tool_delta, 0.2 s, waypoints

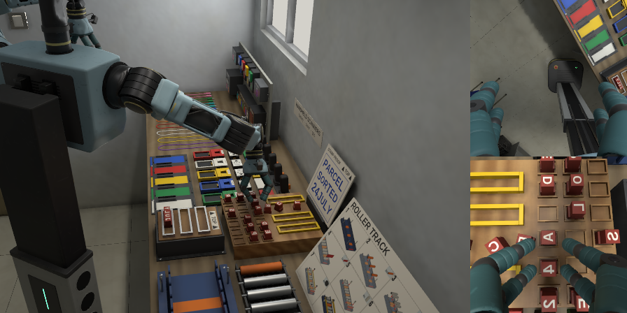R 91 861 1251, 8 89 -45, -98 -1 -18, 30, tips 19 -23 131, 19 23 131, -19 22 131, -19 -23 131. L -511 446 1473, 0 100 0, 91 0 -42, 112, tips 19 66 131, 19 -66 131, -19 -66 131, -19 66 131. Base. Camera 911, 1 49 87, 100 -2 0

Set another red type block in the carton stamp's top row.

R494500510500500500500i500500500m500500500r500500500 L500500500
